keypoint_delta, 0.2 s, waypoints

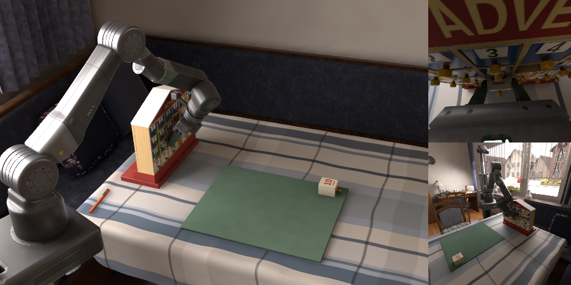R -182 1007 1696, -53 82 23, 40 0 92, 53. Base. Camera 1134, -2 52 85, 100 5 0

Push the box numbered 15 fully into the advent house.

R505500498497500493502500506 B500500500
